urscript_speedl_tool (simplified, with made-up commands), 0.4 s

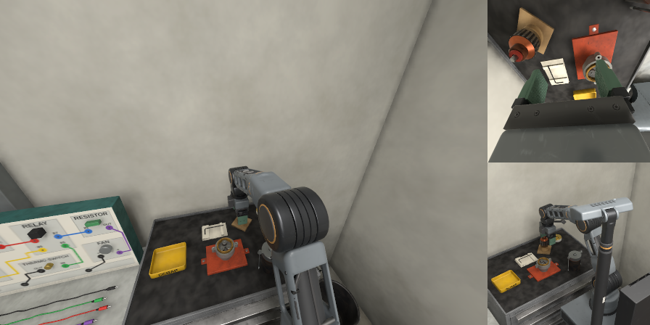R -17 512 522, 0 100 0, 25 0 -97, 82. Base. Camera 673, 0 46 89, 100 0 0

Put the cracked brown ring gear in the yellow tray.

speedl(in_tool([-0.150, 0.128, 0.069, 0.00, 0.00, 0.00]), a=5)
rq_move(32)
set_base([0.000, 0.000, 0.000])
